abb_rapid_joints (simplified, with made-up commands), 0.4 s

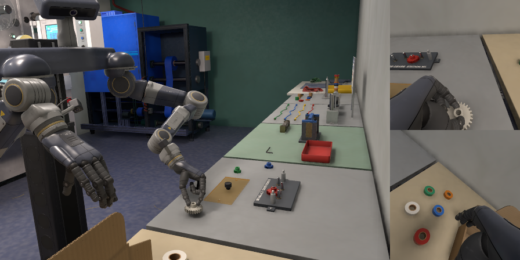R joints 86 57 -55 118 62 -97 9, 402 -377 220, 0 0 -100, 100 0 0, 96, tips 15 -12 123, 21 106 124, 4 106 125, -13 107 122, -28 104 102. L joints 30 68 -117 107 9 -67 138, 463 1 40, 19 -49 -85, -93 -37 0, 5, tips 15 -32 124, 16 -60 125, 6 -44 70, -10 -40 62, -21 -40 56. Torso joints 551. Base. Camera 871 -863 493, -40 89 -23, 91 40 -5
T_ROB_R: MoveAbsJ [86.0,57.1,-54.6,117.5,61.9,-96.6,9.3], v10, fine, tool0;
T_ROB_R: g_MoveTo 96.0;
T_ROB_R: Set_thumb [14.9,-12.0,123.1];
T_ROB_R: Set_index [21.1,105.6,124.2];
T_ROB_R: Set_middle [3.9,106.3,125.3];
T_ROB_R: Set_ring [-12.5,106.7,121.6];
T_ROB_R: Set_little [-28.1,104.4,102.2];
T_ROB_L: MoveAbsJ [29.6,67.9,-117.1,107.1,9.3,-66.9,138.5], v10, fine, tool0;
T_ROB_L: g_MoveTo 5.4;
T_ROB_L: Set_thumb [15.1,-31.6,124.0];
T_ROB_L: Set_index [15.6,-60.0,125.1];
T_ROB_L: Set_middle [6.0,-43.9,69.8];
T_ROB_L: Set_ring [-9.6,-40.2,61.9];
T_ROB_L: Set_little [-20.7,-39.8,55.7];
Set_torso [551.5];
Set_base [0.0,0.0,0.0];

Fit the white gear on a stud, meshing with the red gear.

T_ROB_R: MoveAbsJ [86.1,56.9,-54.8,117.5,61.7,-96.5,9.2], v10, fine, tool0;
T_ROB_L: MoveAbsJ [38.0,76.7,-113.7,104.3,19.6,-58.4,132.9], v300, fine, tool0;
T_ROB_L: g_MoveTo 0.0;
T_ROB_L: Set_thumb [16.2,-41.9,120.8];
T_ROB_L: Set_index [16.9,-49.6,122.0];
T_ROB_L: Set_middle [6.1,-44.0,65.5];
T_ROB_L: Set_ring [-9.6,-40.6,57.5];
T_ROB_L: Set_little [-20.7,-40.0,53.3];
Set_torso [552.5];
Set_base [0.0,0.1,0.0];
